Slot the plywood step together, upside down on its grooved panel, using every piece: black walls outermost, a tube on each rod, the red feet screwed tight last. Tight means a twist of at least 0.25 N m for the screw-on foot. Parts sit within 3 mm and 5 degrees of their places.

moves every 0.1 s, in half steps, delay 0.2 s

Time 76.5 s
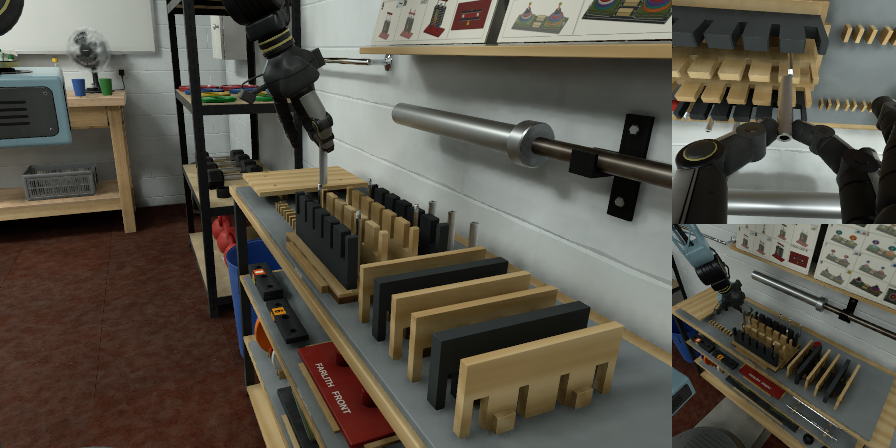C520 R494542483541590516464500593008t500484674i530594677m500515677r470595676e414376468

R491490501
R489490502498500499500
R488492504
R488496504t500524488m500462478
hold
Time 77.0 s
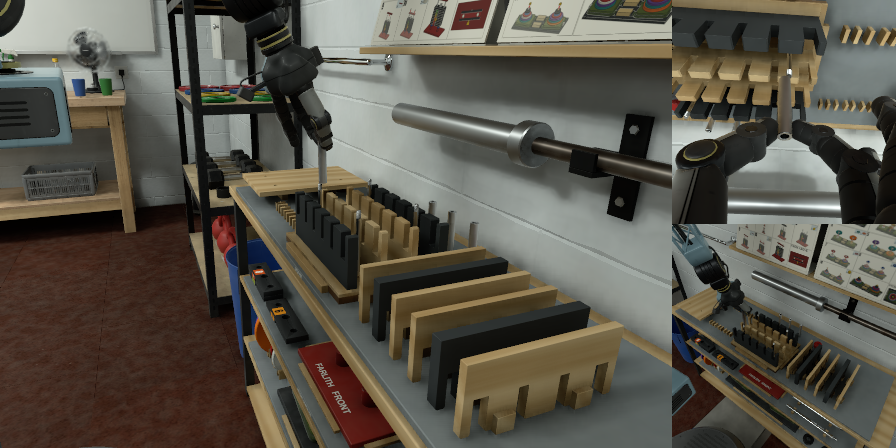C520 R493541484541590515464501593008t500484674i530594677m500515677r470595676e412375467

Rt500523489m500463479
hold
hold
R497498501
hold
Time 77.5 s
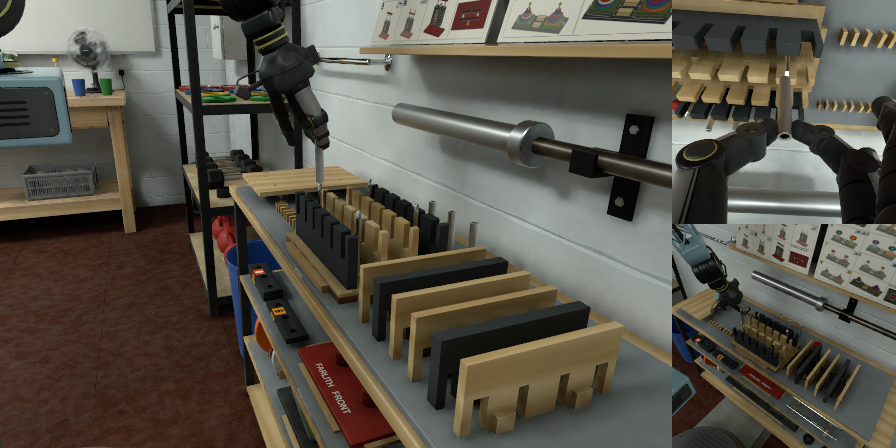C520 R492541484541590515464501593008t500484674i530594677m500515677r470595676e411375467

R500498500
hold
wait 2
R497498503
R496500505
R497504503
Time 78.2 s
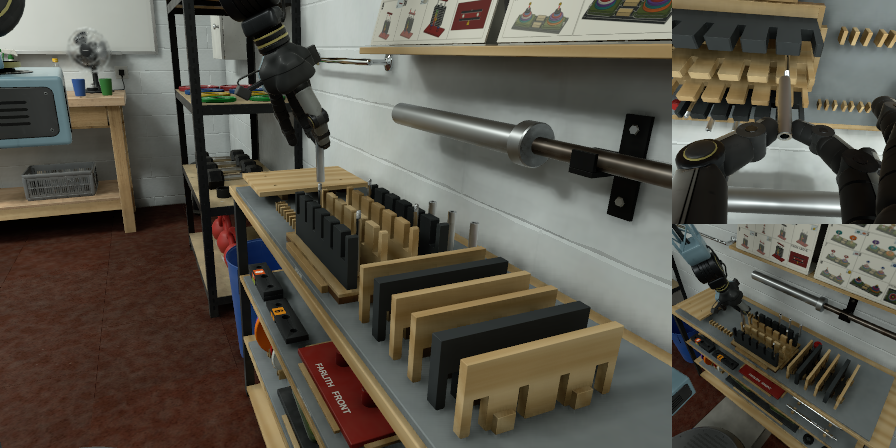C520 R492541484541590515464501593008t500484674i530594677m500515677r470595676e411375467

R497508501
R498508499
R496508499
hold
hold
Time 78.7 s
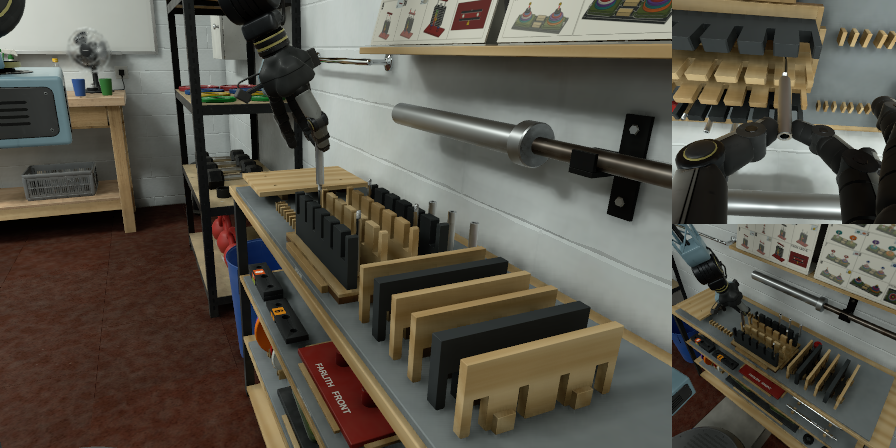C520 R492542485541590515464501593008t500484674i530594677m500515677r470595676e411376469

hold
R497514501
R497534501
R498556499
R498564499501500503500
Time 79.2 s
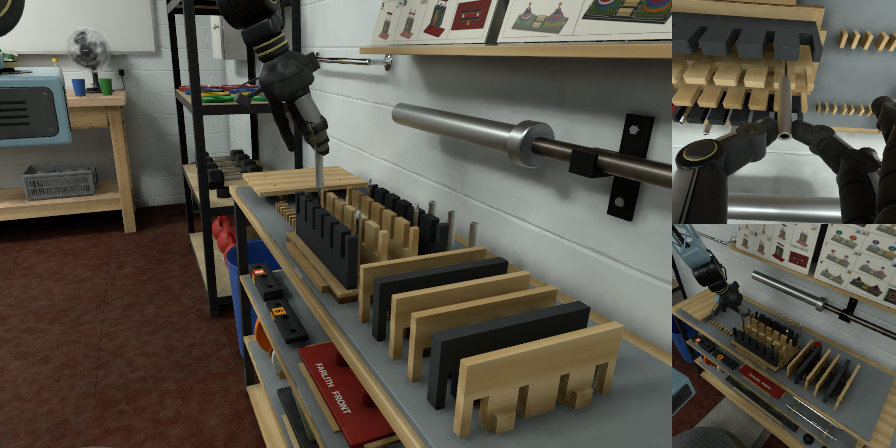C520 R491545485541590515464501593008t500484674i530594677m500515677r470595676e412377471

R499556497501500504500
R501538498501500509500
R498518499502498513500
R498504499503498516500
R498500499501498515500
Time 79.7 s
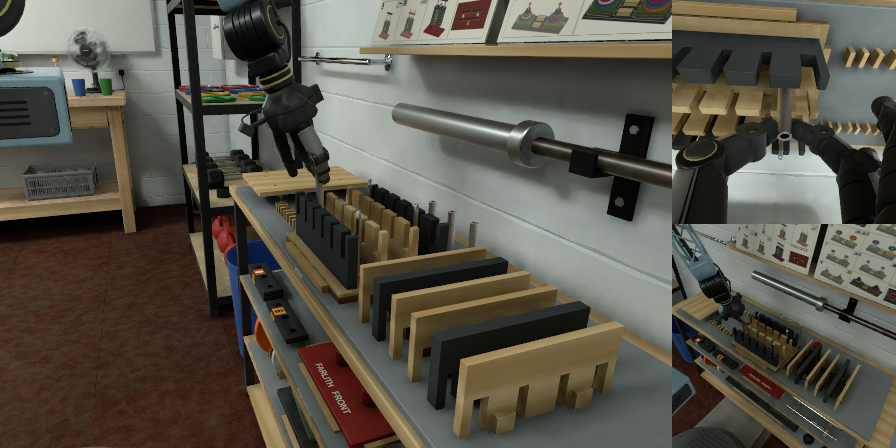C520 R492558485537592515464500593008t500484674i530594677m500515677r470595676e420388483

R498500499501498515500
R497498501502498513500
R496500501500500511500
R493500502500500511500
R492500504501498509500
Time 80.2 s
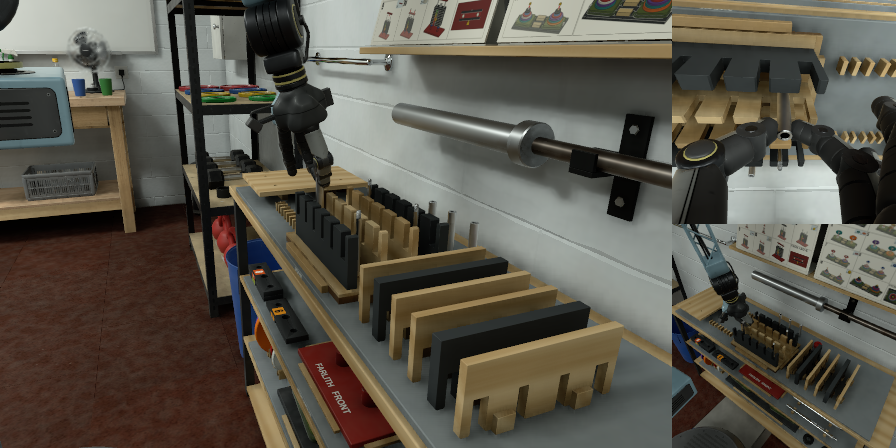C520 R492559484526595516463494593008t500484674i530594677m500515677r470595676e434384466

R495496502502498507500
R493500502500500506500
R491502501499500508500t500521490m500464480
R490502503499500508500e581520395
R493498502502498507500t500520491m500465481e584526388
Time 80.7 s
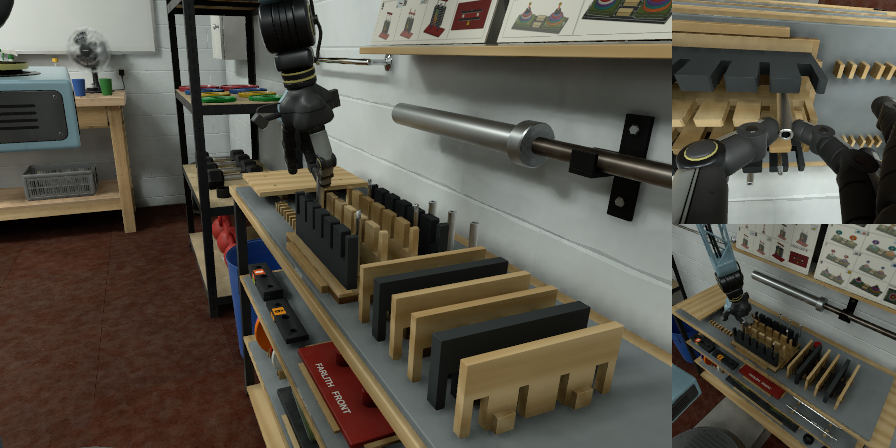C520 R493560484519597516463491593008t500484674i530594677m500515677r470595676e442382453

R495502502501498509500e587532385
R496504501500500511500e590540382
R497506501502500513500m500466481
R498504499501498515500
R496506499502498518500
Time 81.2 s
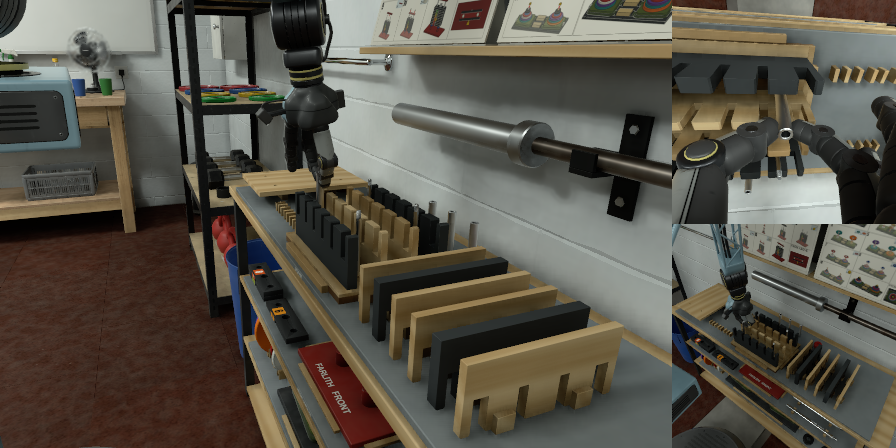C520 R493559484511598517463489592008t500484674i530594677m500515677r470595676e453384435

R497506501502498518500
R497506501502500518500t500519492m500466482
R497504501501500515500
R497502503502498513500
R497502503501498509500t500518492m500467482
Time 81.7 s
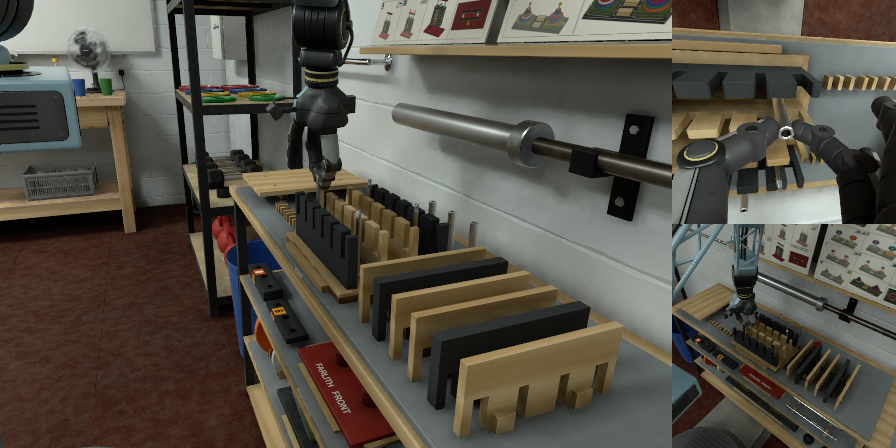C520 R493560484497598518464483592008t500484674i530594677m500515678r470595676e467393415

Rm500468483
hold
Rt500517492
R496504501
R497518501
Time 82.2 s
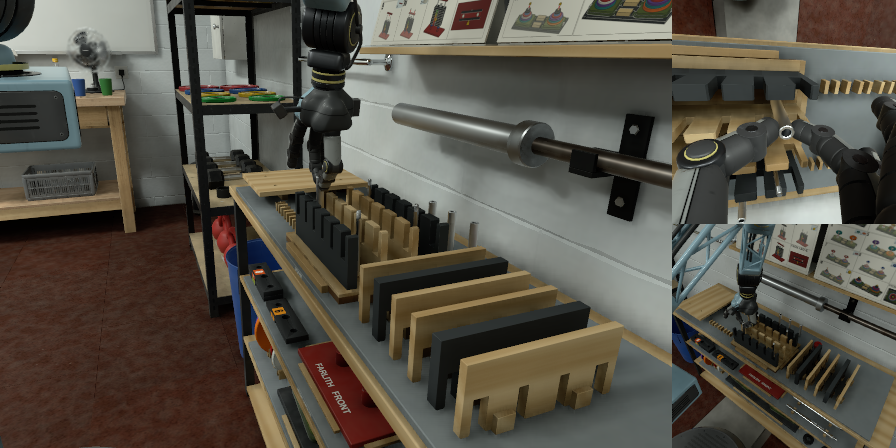C520 R493560484493598518464481591008t500484674i530594677m500515678r470595676e471398409

R497532501
R497538503
R496536501
R496530501
R496522501t500512496m500478490
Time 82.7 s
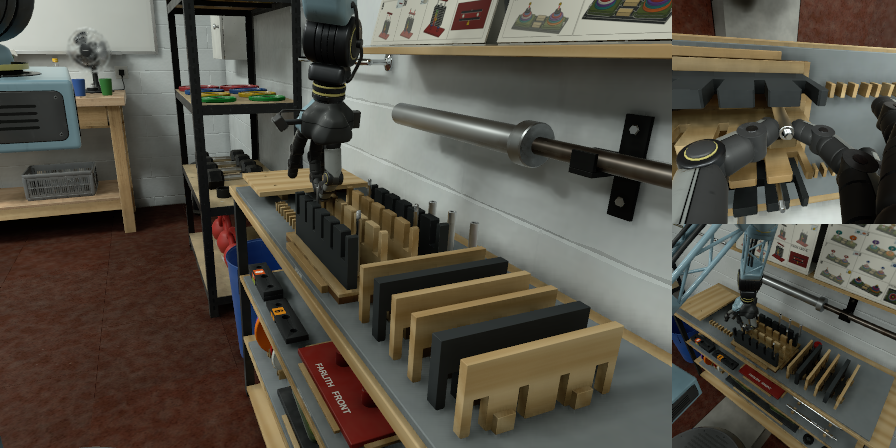C520 R493566484492598518464480591008t500484674i530594677m500516678r470595676e474401411

R497512501t500503499m500494498
Rt500499500m500501500
R495500502
R495500502t500499500
Rt500499500m500500499
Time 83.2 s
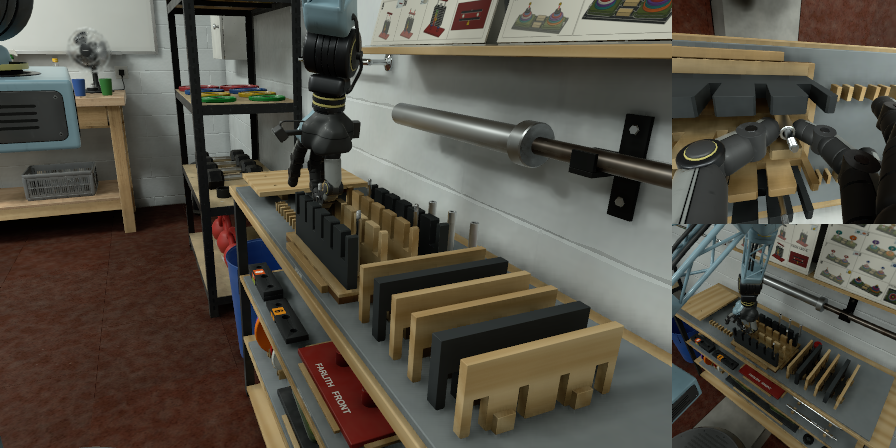C520 R493571484492598518464480591012t500483674i530594677m500518678r470595676e476403414

Rt500496500m500502499
Rt500491500i500513493m500507499r500512494
Rt500490501i500519490m500507500r500517491
Rt500494501i500523486m500504500r500517490
Rr500516489
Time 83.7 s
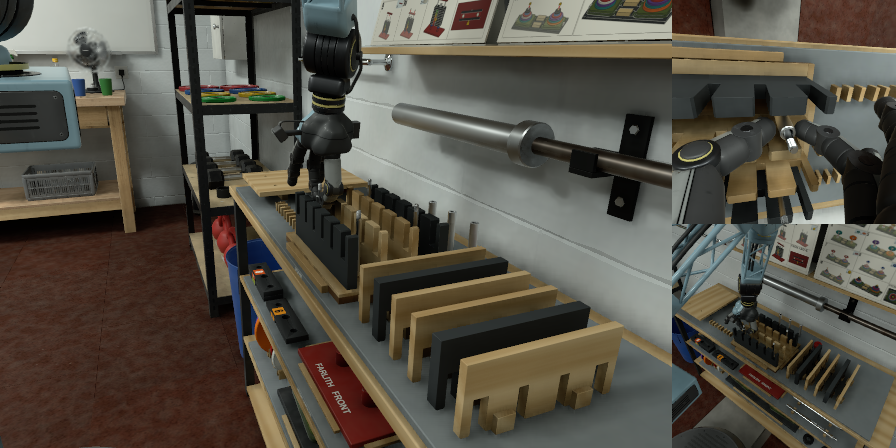C520 R493571484492598518464480591021t500478675i530601674m500522677r470600674e476403414

Ri500511491r500514489
R497492501i500506495r500511492
R497476501i500505495r500506495
R497456501499500497500i500503497
R499432502i500503497r500501499
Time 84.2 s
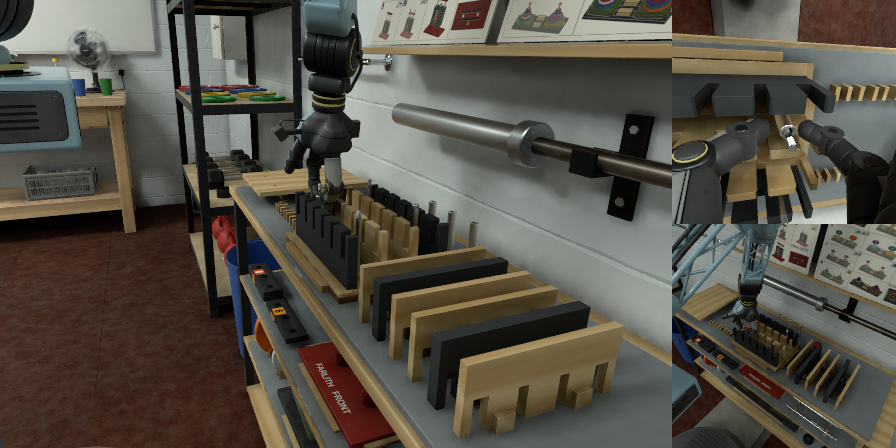C520 R493570484492598518464480591028t500473675i530622659m500525678r470623658e476403414

R514422503500502494500i500505496
R548440503501502485500
R582468504502502477500i500503497
R600490507501502473500
R602498507502504471500
